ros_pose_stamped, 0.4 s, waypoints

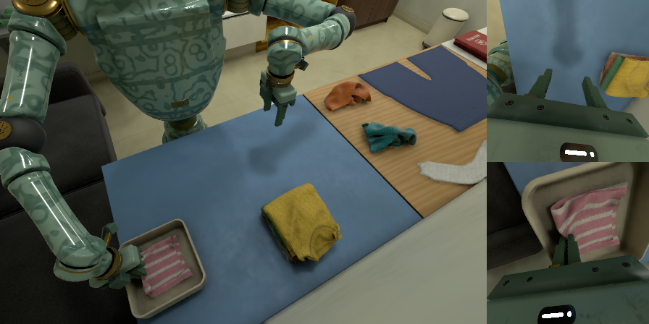R 595 -240 36, 7 22 -97, -11 97 21, 3. L 348 245 237, 0 0 -100, 100 8 0, 59. Base. Camera 795 -32 746, -52 22 -83, 36 93 2
right_pose: {position: {x: 0.5947, y: -0.2395, z: 0.0358}, orientation: {x: -0.051, y: 0.992, z: 0.110, w: 0.042}}
right_gripper: {position: 0.0029}
left_pose: {position: {x: 0.3479, y: 0.2448, z: 0.2370}, orientation: {x: 0.680, y: 0.733, z: -0.002, w: 0.000}}
left_gripper: {position: 0.0588}
base: {forward: 0.0000, left: 0.0000, turn_left: 0.000}

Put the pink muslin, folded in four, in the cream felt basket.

right_pose: {position: {x: 0.5947, y: -0.2398, z: 0.0359}, orientation: {x: -0.051, y: 0.992, z: 0.110, w: 0.042}}
right_gripper: {position: 0.0100}
left_pose: {position: {x: 0.3479, y: 0.2449, z: 0.2369}, orientation: {x: 0.685, y: 0.728, z: -0.005, w: 0.003}}
base: {forward: 0.0003, left: -0.0001, turn_left: 0.000}
